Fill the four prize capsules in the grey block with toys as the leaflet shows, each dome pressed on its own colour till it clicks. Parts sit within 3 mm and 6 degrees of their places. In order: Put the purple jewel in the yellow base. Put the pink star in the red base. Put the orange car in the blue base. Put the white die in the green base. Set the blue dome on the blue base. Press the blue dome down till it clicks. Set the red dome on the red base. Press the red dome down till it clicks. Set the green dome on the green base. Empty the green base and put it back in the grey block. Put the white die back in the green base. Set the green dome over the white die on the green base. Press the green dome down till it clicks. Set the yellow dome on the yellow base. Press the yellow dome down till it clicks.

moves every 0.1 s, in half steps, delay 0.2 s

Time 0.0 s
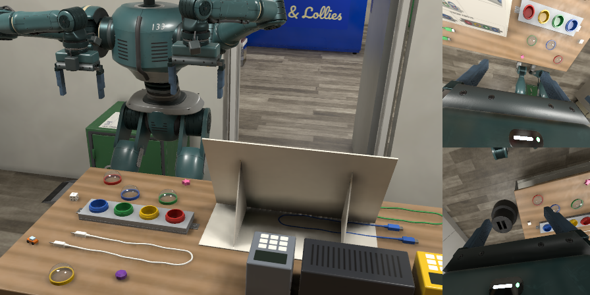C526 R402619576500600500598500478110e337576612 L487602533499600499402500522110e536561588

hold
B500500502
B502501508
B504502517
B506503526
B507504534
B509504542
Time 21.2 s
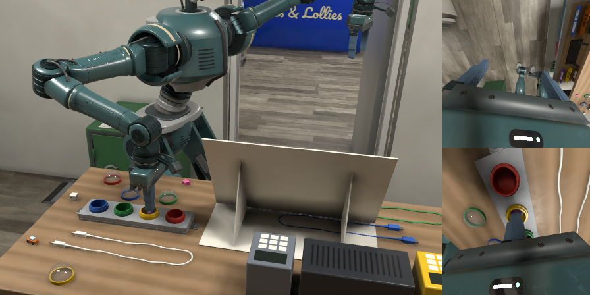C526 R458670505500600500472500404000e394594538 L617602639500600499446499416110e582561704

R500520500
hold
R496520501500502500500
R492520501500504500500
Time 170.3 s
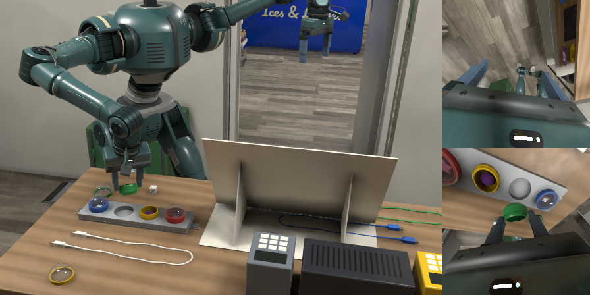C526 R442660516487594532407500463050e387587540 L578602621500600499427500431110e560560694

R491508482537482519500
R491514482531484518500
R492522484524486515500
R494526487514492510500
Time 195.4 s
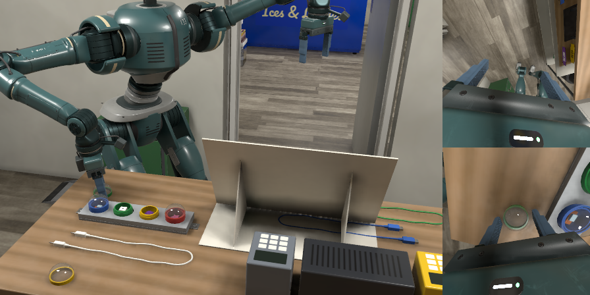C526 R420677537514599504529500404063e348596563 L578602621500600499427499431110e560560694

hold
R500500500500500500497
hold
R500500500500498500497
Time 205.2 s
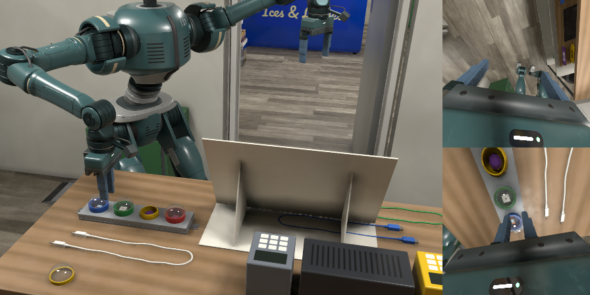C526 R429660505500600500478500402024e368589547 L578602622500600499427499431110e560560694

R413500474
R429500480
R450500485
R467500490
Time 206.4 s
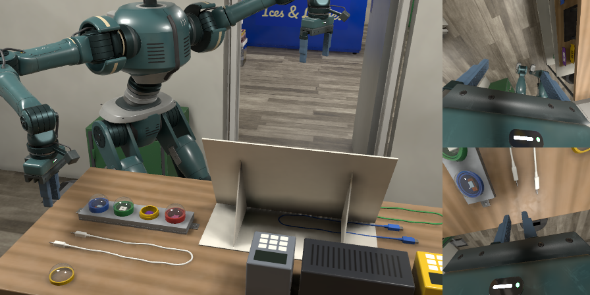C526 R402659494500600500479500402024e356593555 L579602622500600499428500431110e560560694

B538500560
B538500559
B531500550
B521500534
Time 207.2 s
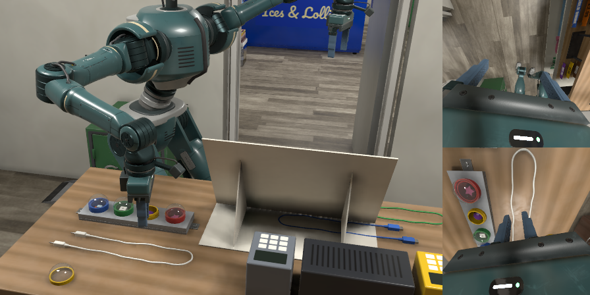C526 R459659476500600500502500400024e401593523 L601602642500600499446499416110e565560707

hold
hold
hold
R484496491500502500540
R465492479501504497500
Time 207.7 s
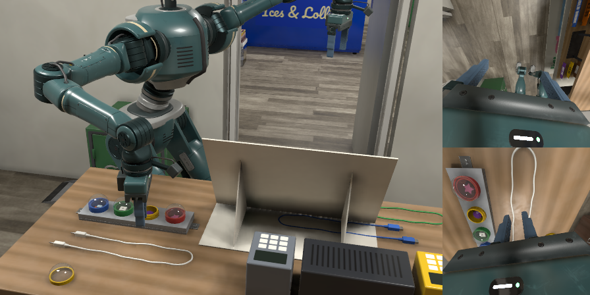C526 R458659476500600500502500400024e400593524 L600602641500600499446499416110e565560707

R438494463500508494500
R419496450499514492500
R401498442499520490500
R396500439500522487500
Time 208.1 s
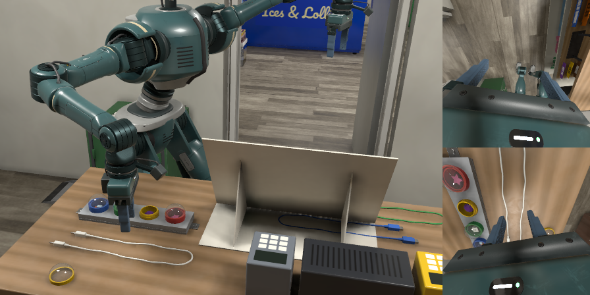C526 R448658470503600500498500400050e397593525 L600602641500600499446499416110e565560707

R396508439497522486500
R405516442496518489500
R424526453498512494500
R446534466499508496500
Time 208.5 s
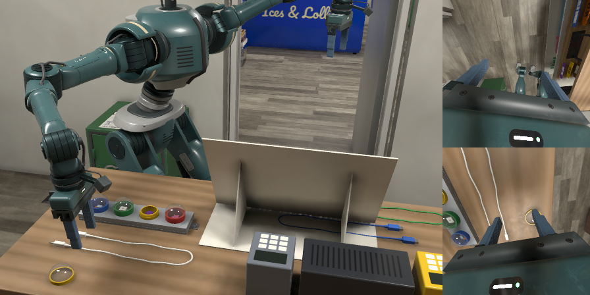C526 R427659457512599498482500402064e393594528 L600602641500600499446499416110e565560707

R467534480
R484528491
R497516497
hold
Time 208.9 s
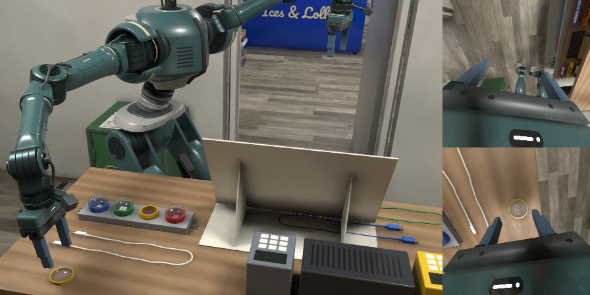C526 R416666451515599497477500403064e397594525 L600602641500600499446499416110e565560707

R500502500
hold
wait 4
R499500503
hold
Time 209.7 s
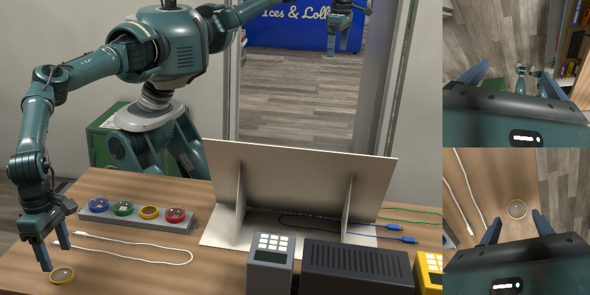C526 R416667450515599497477500403064e398595525 L600602641500600499446499416110e565560707

hold
hold
E492500
E470500
E445500
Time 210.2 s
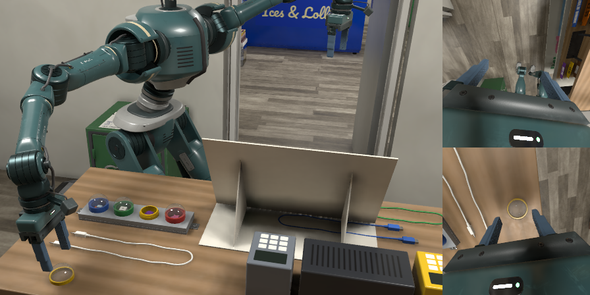C526 R416667451515599497477500403064e397595525 L600602641500600499446499416110e565560707

E432500
E441500
hold
hold
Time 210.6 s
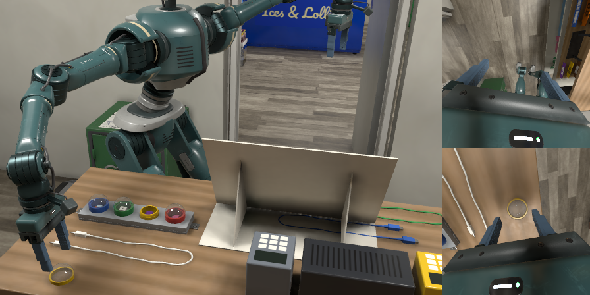C526 R416667451515599497477500403064e397595525 L600602641500600499446499416110e565560707

hold
hold
hold
hold
hold
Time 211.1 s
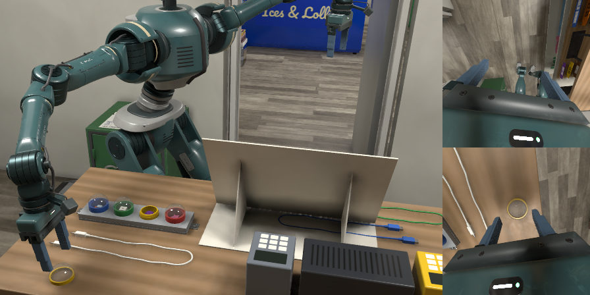C526 R416667451515599497477500403064e397595525 L600602641500600499446499416110e565560707

R506514495
R511528492
R507538492
R502538496500498500500
R500532500
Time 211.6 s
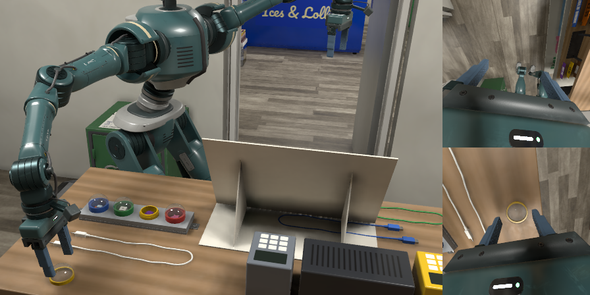C526 R418671450515599497477500403064e400595524 L600602641500600499446499416110e565560707

R500522500
R500512500
hold
hold
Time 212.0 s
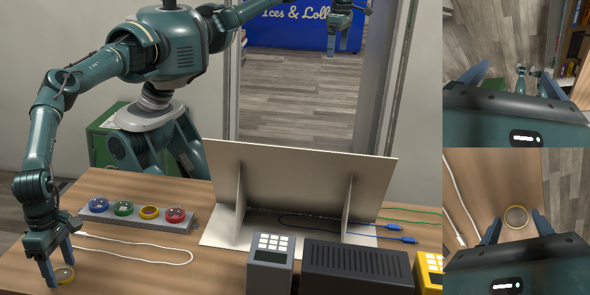C526 R418677450515599497478500402064e404597522 L600602641500600499446499416110e565560707

R500500500500500500497
hold
R500500500500500500497
hold
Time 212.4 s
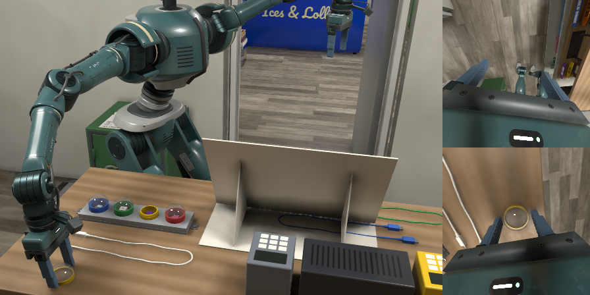C526 R418677450515599497478500402061e405597522 L600602641500600499446499416110e565560707

R500500500500500500497
hold
R500500500500500500497
hold
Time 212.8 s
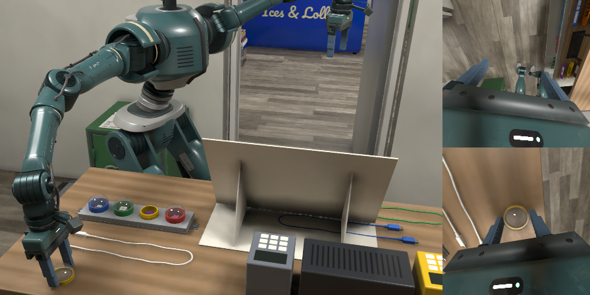C526 R418677450515599497478500402055e405597522 L600602641500600499446499416110e565560707

R500500500500500500497
hold
hold
R500500500500500500497
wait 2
R500480500
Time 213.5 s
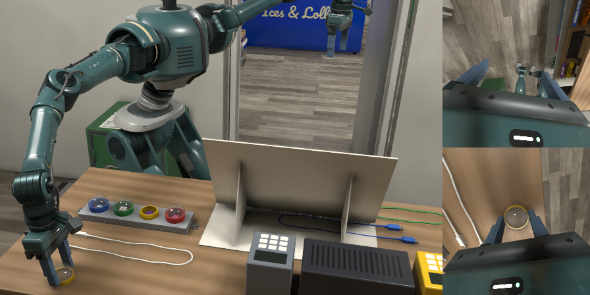C526 R418677450515599497478500402050e405597522 L600602641500600499446499416110e565560707

R504456505
R516432521
R530420540
R548430564
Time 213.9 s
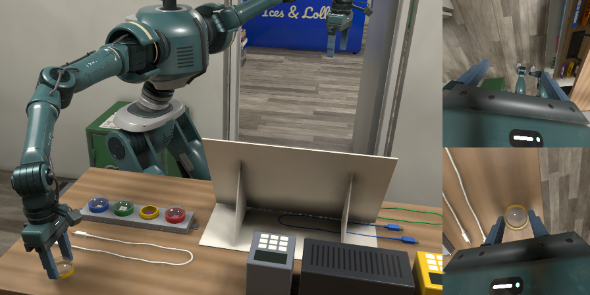C526 R418671450515599497478500402050e402595523 L600602641500600499446499416110e565560707

R562452583
R573476598e450512540
R577492603e462514533
R580500607e474510525
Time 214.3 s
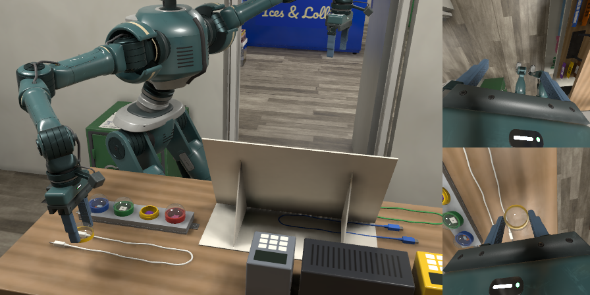C526 R429658465515599496478499402050e387595532 L600602641500600499446499416110e565560707

R579504606e485500514
R578510604e492502509
R574516602
R561526582
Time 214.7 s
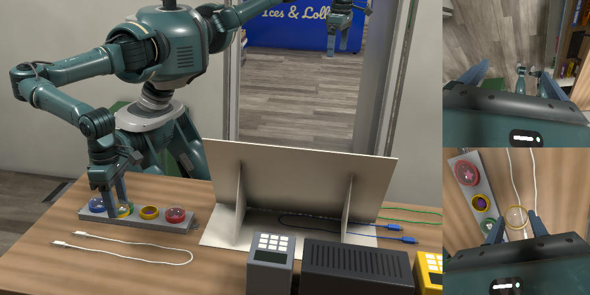C526 R445658487514599496478499402050e380597538 L600602641500600499446500416110e565560707

R545536564
R526538538
R513534518
R505522506
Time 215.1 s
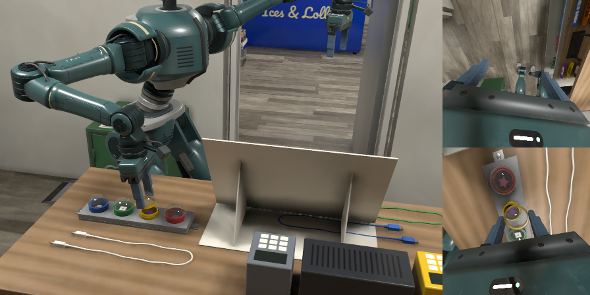C526 R457663503514599496478500402050e381596537 L600602641500600499446500416110e565560707

hold
hold
hold
hold
hold
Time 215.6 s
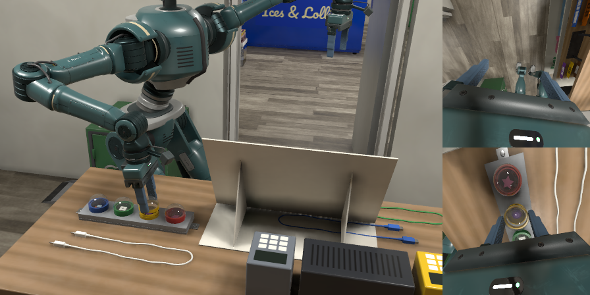C526 R458667504515599497478500402050e383596536 L600602641500600499446499416110e565560707

hold
R500504500
R498506501
R500506503
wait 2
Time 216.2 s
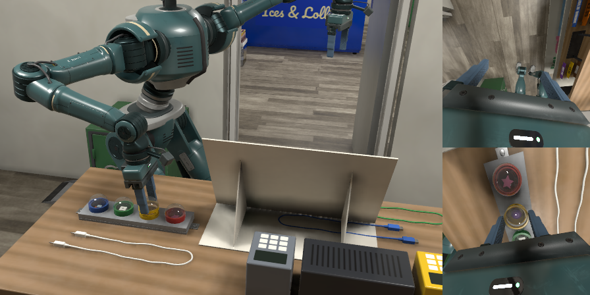C526 R458668504515599497478500402050e383596536 L600602641500600499446499416110e565560707

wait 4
R500502500
R500506500
hold
hold
hold
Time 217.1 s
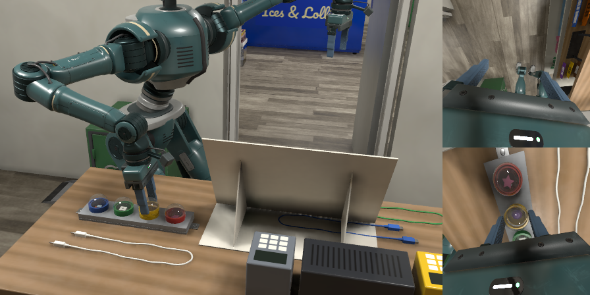C526 R458669505515599497478500402050e383596536 L600602641500600499446499416110e565560707

R500502500
R500504500
hold
hold
hold
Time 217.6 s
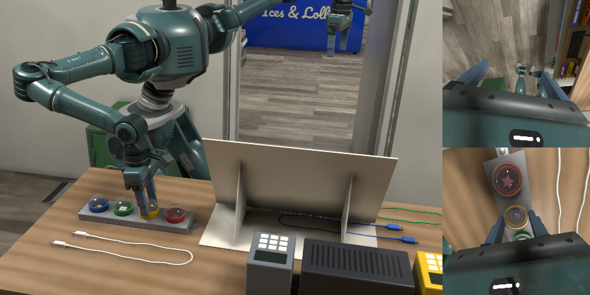C526 R458669505515599497478500402050e383596536 L600602641500600499446499416110e565560707

hold
hold
R500504500
hold
R500504500
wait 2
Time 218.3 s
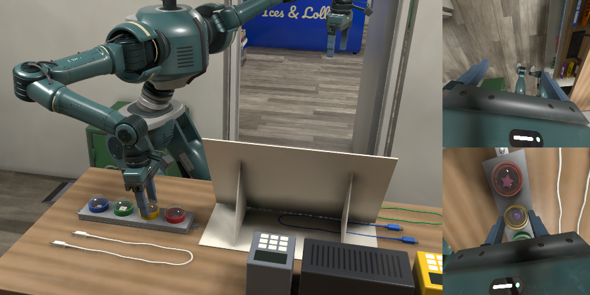C526 R458670505515599497478500402050e383596535 L600602641500600499446499416110e565560707

hold
hold
R500500500500502500500
R500502500500502500508
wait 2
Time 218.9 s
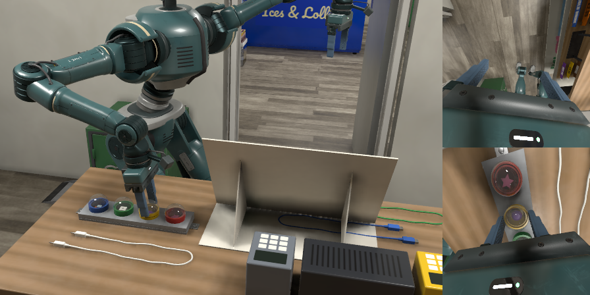C526 R458670505515599497477500403050e383596535 L600602641500600499446499416110e565560707

hold
R500498500498500501500
R500484500500500510500
R500470500504500519500
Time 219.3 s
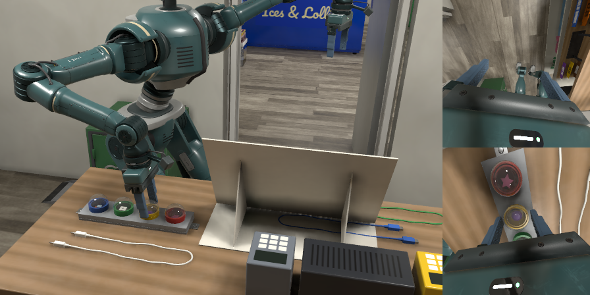C526 R458670505514599497477500403058e383596535 L600602641500600499446499416110e565560707

R502466499506500521500
R500472500505500516500
R500484500
R500494500
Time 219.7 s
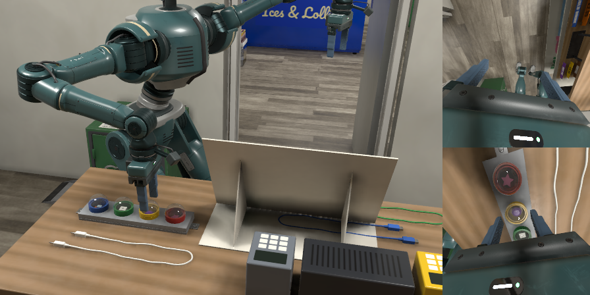C526 R458665505503600499477500403058e387595532 L600602641500600499446499416110e565560707

R499500498501500502500
hold
R500500500
R501500502500500500466
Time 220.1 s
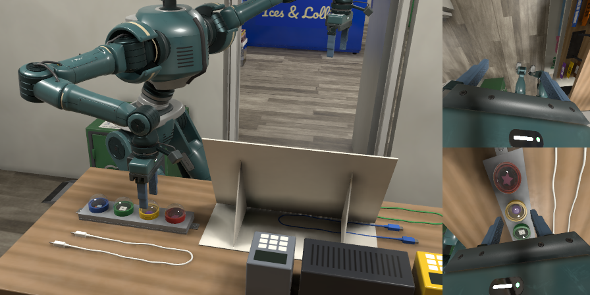C526 R458663504500600500477500403058e388595531 L600602641500600499446499416110e565560707

hold
hold
hold
hold
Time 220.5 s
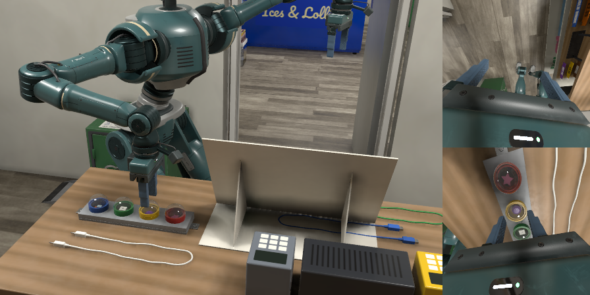C526 R458663505500600500477500403041e389595531 L600602641500600499446499416110e565560707

hold
R500502500
R500508500
R498514501
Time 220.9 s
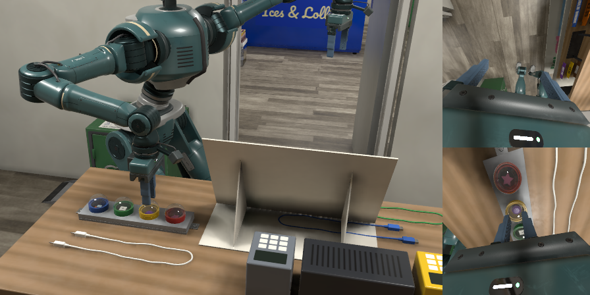C526 R458663505500600500477500403024e389595531 L600602641500600499446499416110e565560707

R500518500
R500520500
R497526500500500500500
R497530500
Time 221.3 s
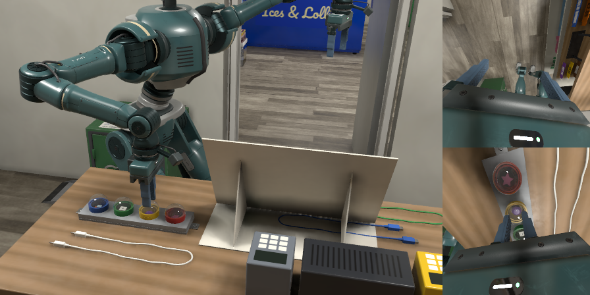C526 R458665505500600500477500403024e389595531 L600602642500600499446499416110e565560707

hold
hold
hold
R497510500
R498484501501500502540
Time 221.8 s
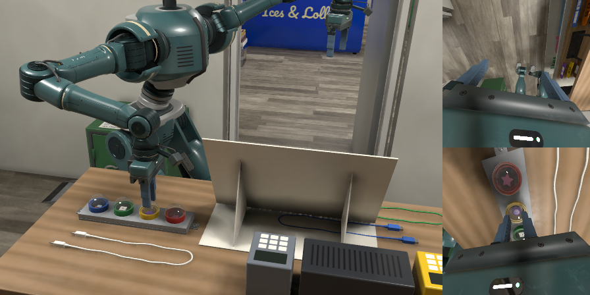C526 R458665505501600499477499403024e389594531 L600602642500600499446499416110e565560707

R502442506500500500540
R504402515500500500540e490504510
R508390534500500500535e492506506
R512400553
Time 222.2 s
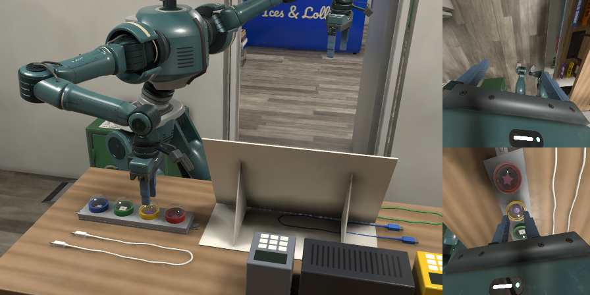C526 R458660505500600500477500403035e388595531 L600602641500600499446500416110e565560707

R515426564
R515452564
R513472550
R508484534
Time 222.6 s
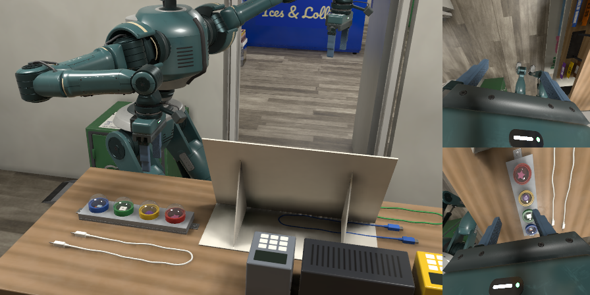C526 R460640515500600499477499403070e387595532 L600602641500600499446499416110e565560707

R504494519
hold
hold
hold
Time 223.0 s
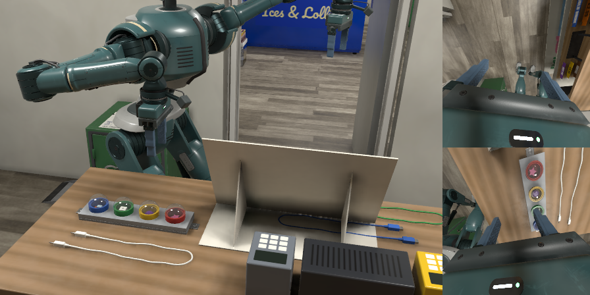C526 R462636523500600499478499403070e388595531 L600602641500600499446499416110e565560707

hold
hold
hold
hold
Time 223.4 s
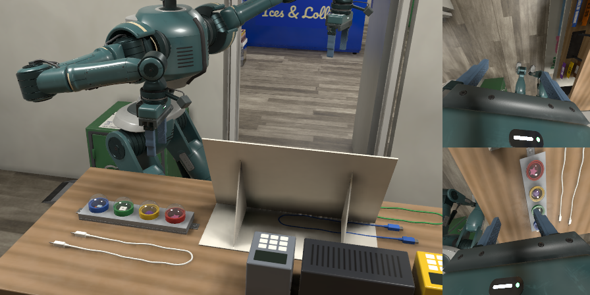C526 R462636523500600500478500403070e388595531 L600602641500600499446499416110e565560707

hold
hold
hold
hold
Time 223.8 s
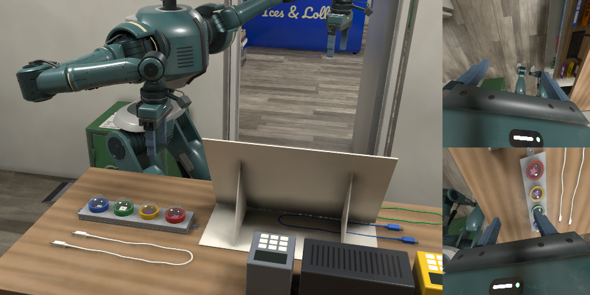C526 R462636523500600500478500403070e388595531 L600602641500600499446499416110e565560707

done
